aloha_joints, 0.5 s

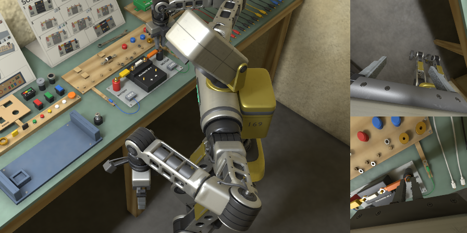R joints 88 118 -91 125 -91 87 66, 217 -481 945, 0 0 -100, -86 -51 0, 15. L joints 1 115 23 125 -56 93 -139, 293 312 1115, 0 0 -100, 0 -100 0, 110. Torso joints 410. Base. Camera 277 1031 2279, -6 -64 -76, -100 5 4
[0.021, 2.009, 0.394, 2.189, -0.977, 1.624, -2.422, 1.00, 1.535, 2.061, -1.586, 2.177, -1.585, 1.518, 1.156, 0.14, 0.410, 0.000, 0.000, 0.000]

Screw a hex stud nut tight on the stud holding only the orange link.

[0.021, 2.008, 0.393, 2.190, -0.979, 1.623, -2.422, 1.00, 1.535, 2.058, -1.587, 2.171, -1.582, 1.518, -0.004, 0.14, 0.411, 0.000, 0.000, 0.000]
